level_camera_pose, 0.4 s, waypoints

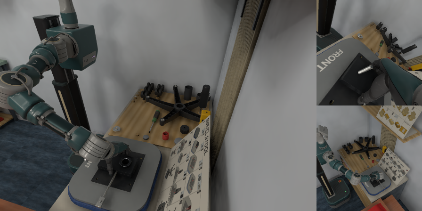R -163 624 473, 9 100 -3, 25 1 97, 92, tips 15 -7 125, 21 100 126, 4 101 126, -12 101 122, -27 98 105. Base. Camera 1429, 1 57 82, 100 -2 0
R459656368509600497525501597092t500500500i500500500m500500500r500500500l500500500 B500500500

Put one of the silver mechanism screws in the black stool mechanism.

R459648368509600496525501597093t500499500l499503499
